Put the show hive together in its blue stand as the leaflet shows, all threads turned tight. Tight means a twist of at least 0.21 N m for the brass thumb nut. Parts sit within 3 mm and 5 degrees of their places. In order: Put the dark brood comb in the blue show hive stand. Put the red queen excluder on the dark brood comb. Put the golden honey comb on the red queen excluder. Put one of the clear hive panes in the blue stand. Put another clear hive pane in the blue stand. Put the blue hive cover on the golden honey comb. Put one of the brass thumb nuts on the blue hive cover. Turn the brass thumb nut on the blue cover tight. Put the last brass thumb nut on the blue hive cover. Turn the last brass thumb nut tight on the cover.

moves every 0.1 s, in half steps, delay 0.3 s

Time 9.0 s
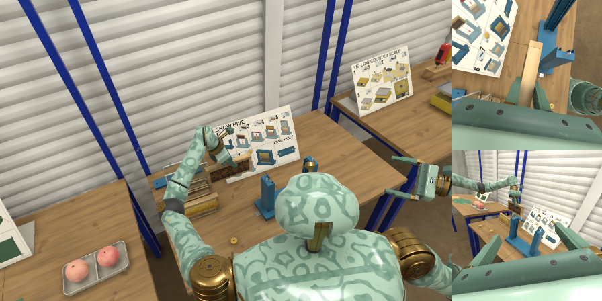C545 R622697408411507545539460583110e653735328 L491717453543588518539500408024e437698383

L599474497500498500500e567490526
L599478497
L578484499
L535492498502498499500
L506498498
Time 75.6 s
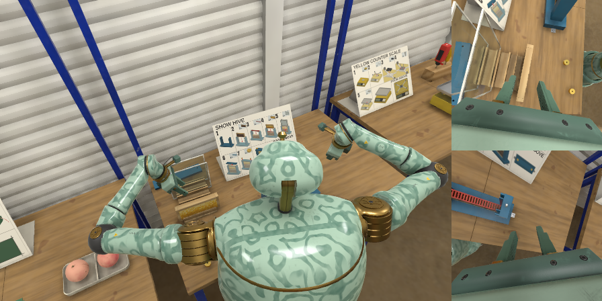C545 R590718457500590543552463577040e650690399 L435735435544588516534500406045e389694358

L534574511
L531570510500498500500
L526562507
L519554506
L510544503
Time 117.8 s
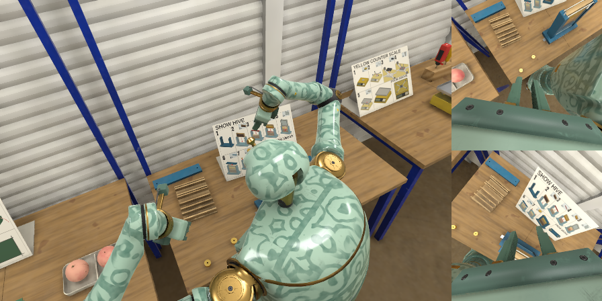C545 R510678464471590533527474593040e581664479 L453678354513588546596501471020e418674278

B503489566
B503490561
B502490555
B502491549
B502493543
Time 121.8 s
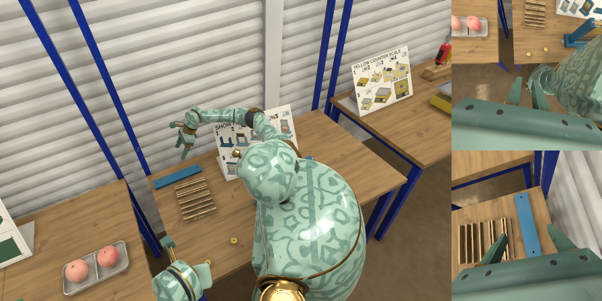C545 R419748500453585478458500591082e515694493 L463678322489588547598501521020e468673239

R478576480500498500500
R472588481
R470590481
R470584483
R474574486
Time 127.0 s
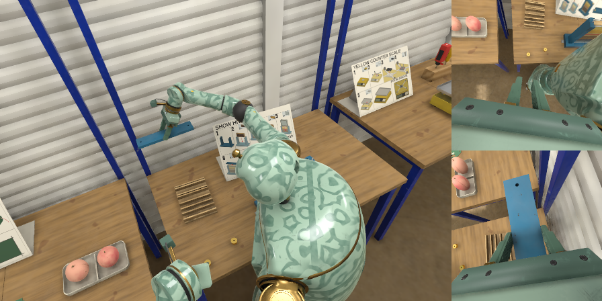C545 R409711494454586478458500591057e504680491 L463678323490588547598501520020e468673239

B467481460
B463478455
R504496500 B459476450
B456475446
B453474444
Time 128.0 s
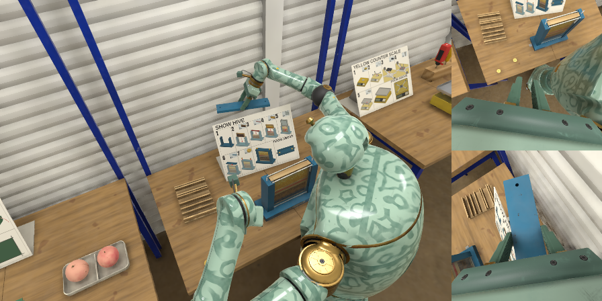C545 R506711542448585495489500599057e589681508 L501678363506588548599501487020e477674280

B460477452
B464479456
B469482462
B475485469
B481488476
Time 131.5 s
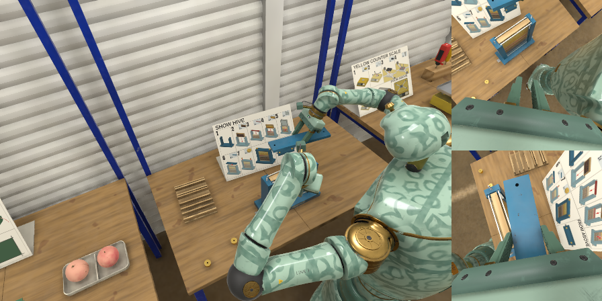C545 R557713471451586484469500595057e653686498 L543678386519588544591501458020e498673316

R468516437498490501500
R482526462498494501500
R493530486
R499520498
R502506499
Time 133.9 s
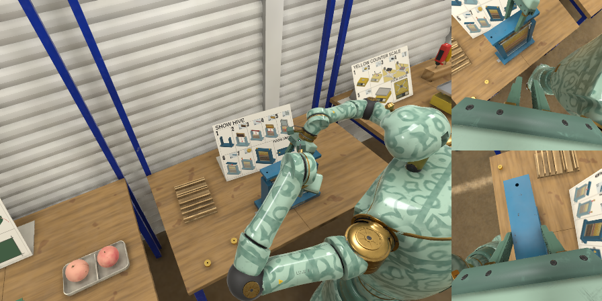C545 R546723448453585476455500589057e635691494 L543678386519588544591501458020e498673316

R500508500
R500508500
R502508499
R502510499
R502510499
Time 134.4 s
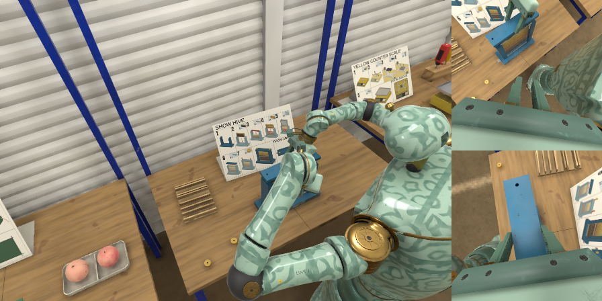C545 R546725448453585476455500589057e635693494 L543678386519588544591501458020e498673316

R500508500
R500508500
R502508499
R502510499
R502510499
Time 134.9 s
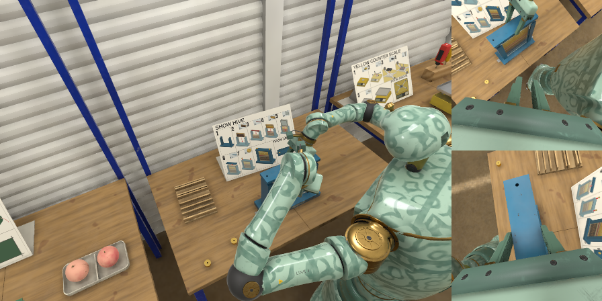C545 R546728448453585476455500589057e635695494 L543678386519588544591501458020e498673316

R500508500
R500508500
R502506499
hold
R502498499
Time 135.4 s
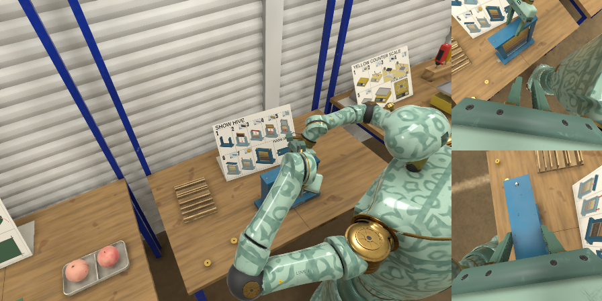C545 R546731448453585476455500589057e636696494 L543678386519588544591501458020e498673316

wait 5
R502500499500500500517
hold
hold
R500498500
hold
hold
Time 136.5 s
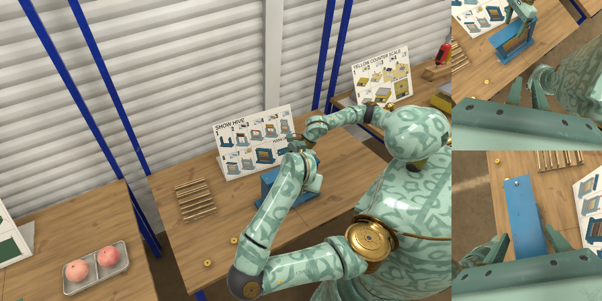C545 R546731448453585476455500589074e636697493 L543678386519588544591501458020e498673316

hold
R507474502 L482522504496498501532
R517446505 L460546508491496503500
R540436511 L444566510487496505500
R565438519 L437576513485496506500
R583446527 L435582515485494506500
R588452529 L435586515485494506500
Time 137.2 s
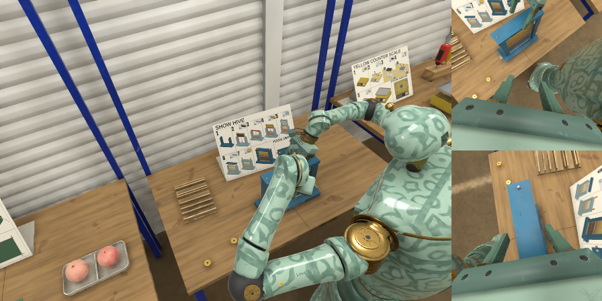C545 R549724449453585476455500590074e637693494 L537685387517590540592500460052e498675314

R590456531 L435588514486494507500
R590456531 L435588514486494507500
R590458529 L437588513486494507500
R587458528 L438588512486494507500
R580462526 L438590512486494507500
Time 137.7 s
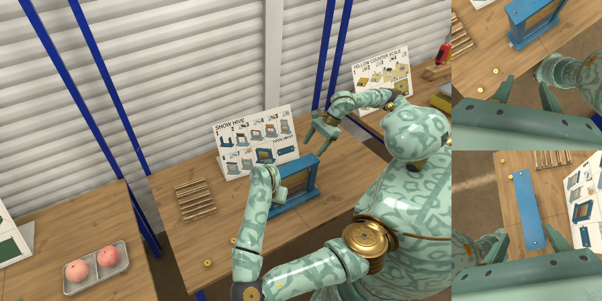C545 R573709458452585477456500590074e663685499 L517710392511596526594499465052e499683311

R570466521 L441590513486494507500
R556474518 L441592513487494505500
R539482513 L443592513487494505500
R522490507 L445594512488496507500
L447592511489496506500
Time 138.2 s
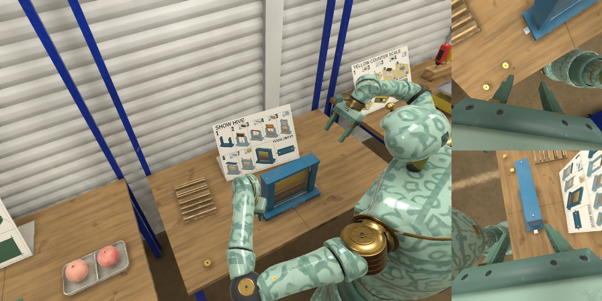C545 R592700464452585477456500590074e681681496 L502733395506599514595499470052e499689315

L453584511491496505500
L459574509491496505500
L469558507493496505500
L477540506495498504500
L488522502
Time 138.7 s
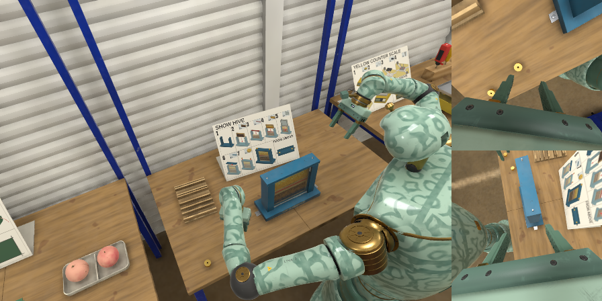C545 R596698465453585477456500590074e687679494 L487759398502600502597499474052e498699326

hold
hold
hold
L500500500
hold
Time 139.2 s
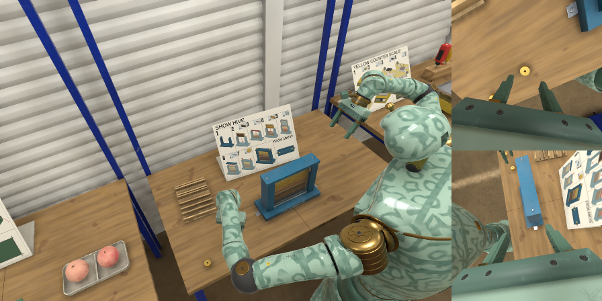C545 R596698465453585477455500590074e687679494 L483765399500600500597500475052e498701329

L500500500
L501500502
hold
hold
hold
L497520497
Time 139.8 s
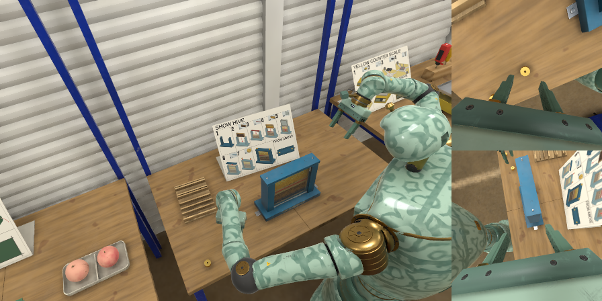C545 R596698465453585476455500590074e687679494 L483765399500600500597500475052e498701329

L497544497
L497558497
L496560495
L499554496
L501544497
L502536499
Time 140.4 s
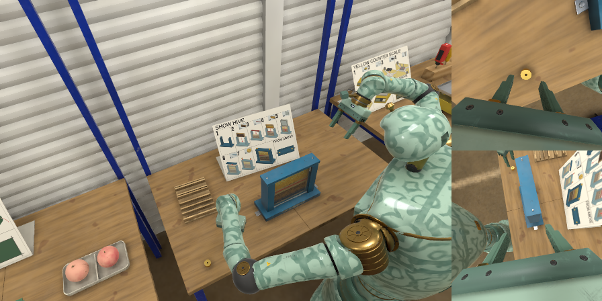C545 R596698465453585476455500590074e687679494 L482773399500600500597500475052e499705330

L499528498
L499514498
L502504499
hold
hold
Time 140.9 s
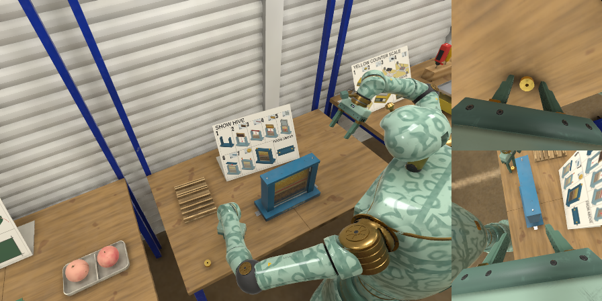C545 R596698465453585477455500590074e687679494 L482785398500600500597500475052e501710332

L502502499
L502500499
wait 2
L500500500499500498460
L500500500500500500460
L502500499500500500460
hold
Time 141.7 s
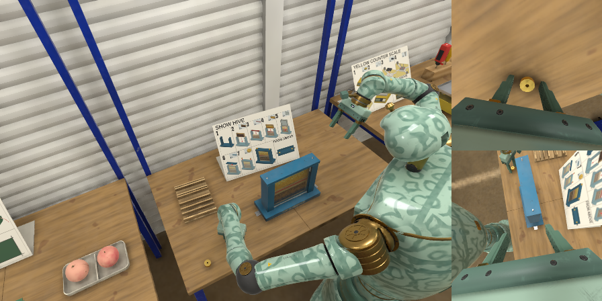C545 R596698465453585476455500590074e687679494 L482785398500600500597500475052e501710332

L502488499
L500468500
L497452499
L499444498
L502448499
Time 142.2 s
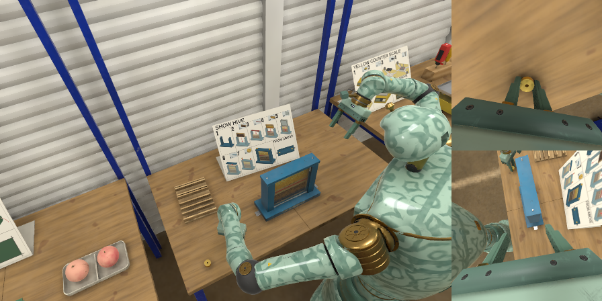C545 R596698465453585476455500590074e687679494 L482784398500600500597500475025e501710331

L500458500
L500474500
L500488500
hold
hold
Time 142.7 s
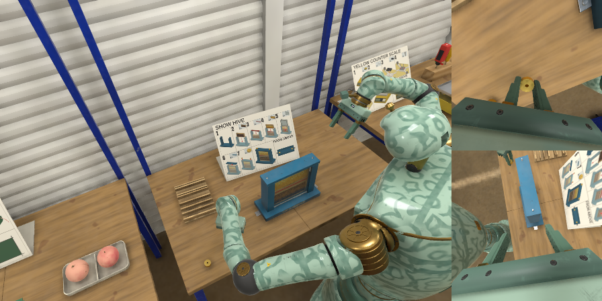C545 R596698465453585476455500590074e687679494 L482771398500600500597500475025e499703329

hold
L513478512505488502500
L524456525512474504500
L534436534515466505500
L541426540517460506500
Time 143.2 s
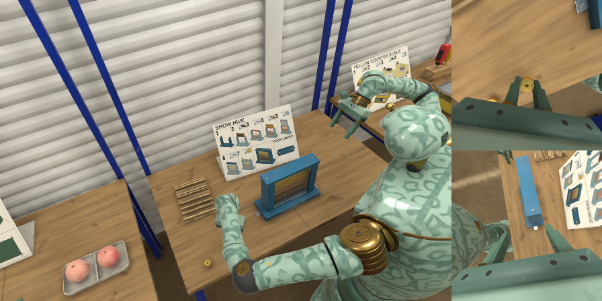C545 R596698465453585476455500590074e687679494 L482770398500600500597500476025e499703329

L542422544520456508500
L542420544519456506500
L544420543519454506500
L545422545517452505500
L549426546510450498500
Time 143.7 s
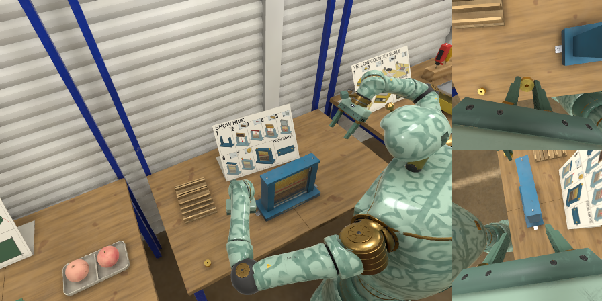C545 R596698465453585476455500590074e687679494 L492751409491598516599508513025e498700328

L553432546504448494500e494458577
L559438549497444491500e499446590
L563440549492442484500e508444597
L567444548488442479500e516448596
L566450546487442475500e523456592
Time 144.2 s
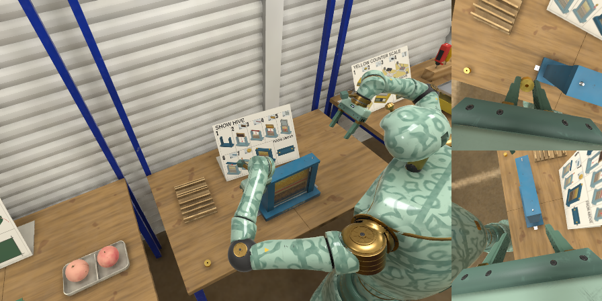C545 R596698465453585477455500590074e687680494 L506731422482597519582504557025e497694341

L561464544487448477500e526466576
L550478537489456483500e524484559
L531504520494474489500
L514522508498490494500
L503518501
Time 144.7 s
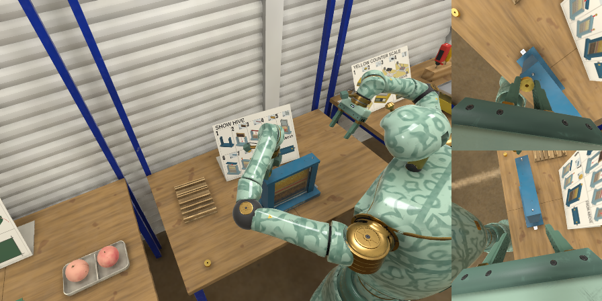C545 R596698466453585477455500590074e687679494 L523718435496600502542500591025e501681366

hold
hold
hold
L499500498
L496502500
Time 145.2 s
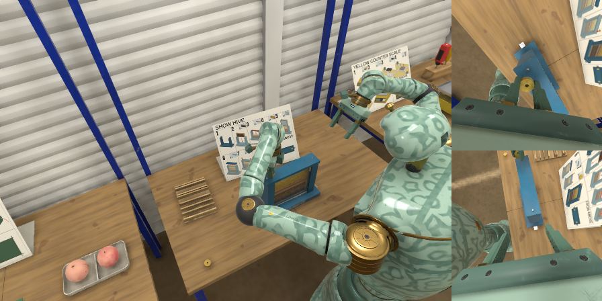C545 R596698465453585477455500590074e687680494 L526721437500600500534500594025e504684371

L492504501501500502500
L490504502
L492504501503500501500
L492504501
L492502501
L492504501501498502500
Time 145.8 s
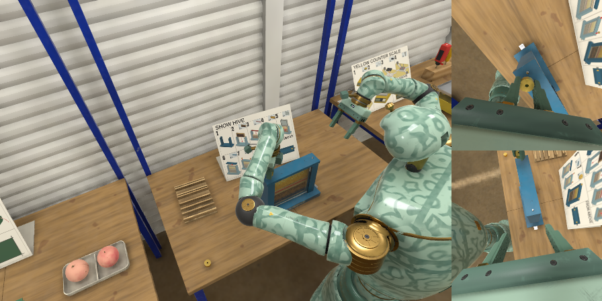C545 R596698466453585476455500590074e687680494 L524722437499600500534500594025e503684370

L492506501
L494508500
L497508499
L500508500
L502510499
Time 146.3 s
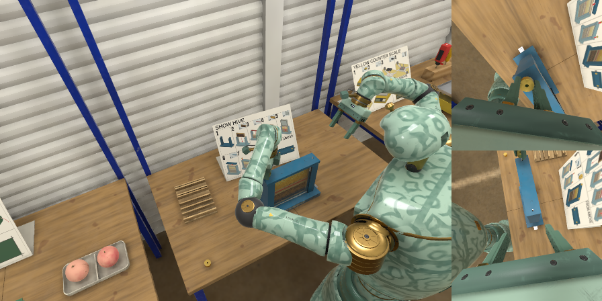C545 R596698466453585476455500590074e687680494 L522724438498600501533499594025e503685370

L502510499
L501508497
L499504498
L500498500
hold
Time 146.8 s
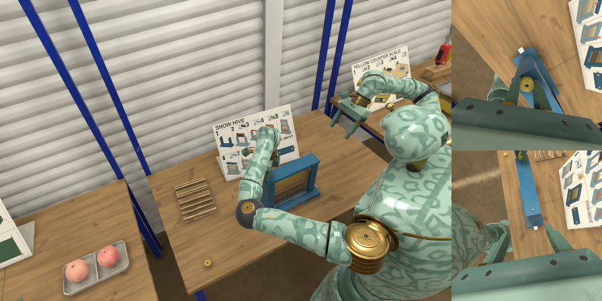C545 R596698466453585476455500590074e687680494 L521727438498600501533499594025e503686369

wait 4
L499500498502516499500
L499502498501534502500
L499502498501546502500
L500502500500558500500
L500502500500576500500
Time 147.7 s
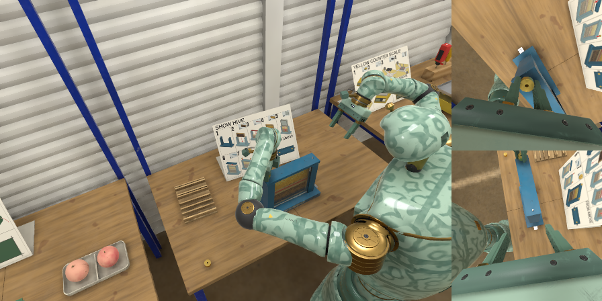C545 R596698465453585476455500590074e687680494 L521727438498600502538499593025e503686369

L500502500501592502500
L500502500499598503500
L500502500499600503500
L500502500499600503500e499486498
L500502500499600503500
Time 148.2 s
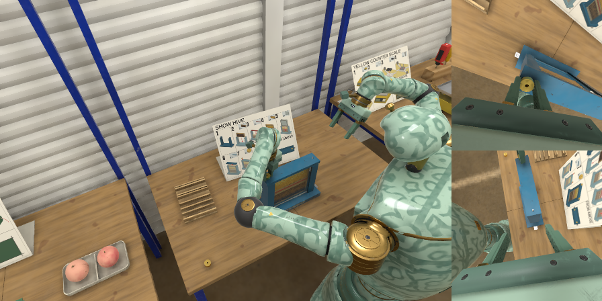C545 R596698465453585477455500590074e687680494 L521727438498600502590501544025e502680368

L500502500499600503500
L502502499499600503500
L502502499499598503500
L502502499499598503500
L502502499499600503500
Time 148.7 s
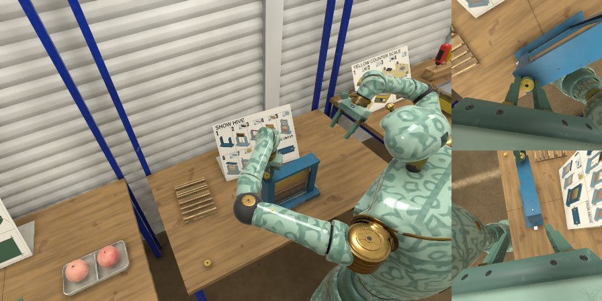C545 R596698465453585477455500590074e687680494 L521727438498600502592502461025e502676368

L504502499499600503500
L504502499500600500500
L504502499498600501500e502490499
L504502499499600503500
L504502499498600501500
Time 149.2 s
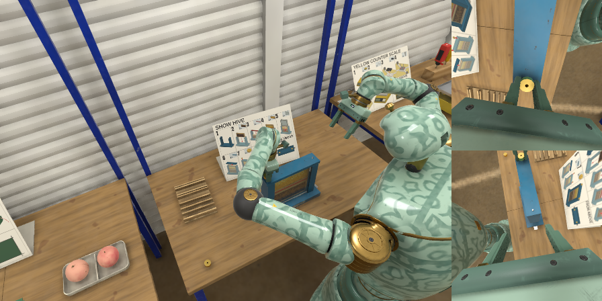C545 R596698465453585476455500590074e687680494 L521727438498600502523502403025e503671368

L503502497498600501500
L503502497498596501500
L503502497498582501500
L503502497499564503500
L503502497499536503500
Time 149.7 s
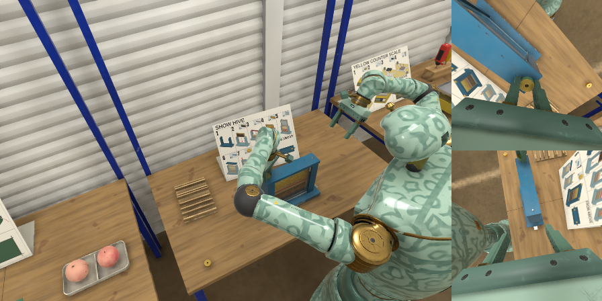C545 R596698466453585476455500590074e687679494 L521727438498600503434501425025e503667368

hold
hold
L501498497500500500500
hold
hold
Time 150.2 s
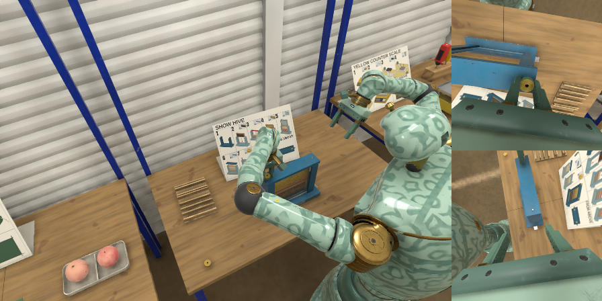C545 R596698466453585476455500590074e687679494 L521727438498600503407500464025e504665368

hold
L501498497500500500500
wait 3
L501498497500500500511
hold
L500498500500498500500
L500500500498468501500
L503502497498426501500
L503502497500400500500
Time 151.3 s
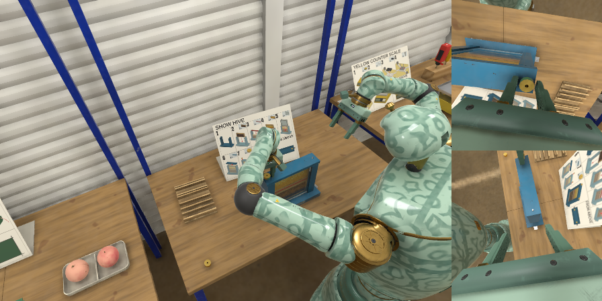C545 R596698465453585476455500590074e687679494 L521727438499600503406500465036e504665367

L501500497502394499500
L499498498502392499500
L500500500502392499500
L500500500502392499500
L501498497501392497500
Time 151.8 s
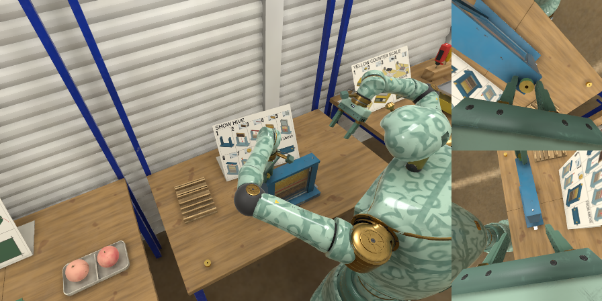C545 R596698465453585476455500590074e687679494 L521727438498600502449501414036e503667368

L501498497501392497500e496526501
L500500500500392500500
L500500500500392500500
L500498500502394499500
L501500497502394499500
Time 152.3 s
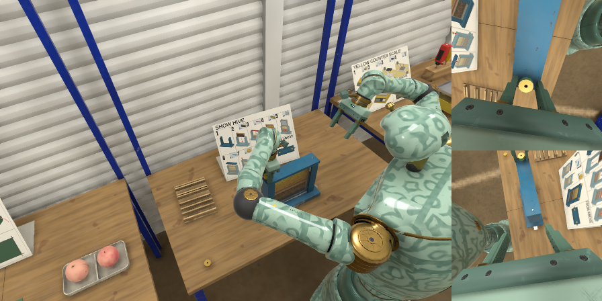C545 R596698465453585477455500590074e687680494 L521727438498600502547503412036e503672368

L502500499500392500500
L500500500500392500500
L500498500502392499500
L501498497502392499500
L501500497501394497500e503530503
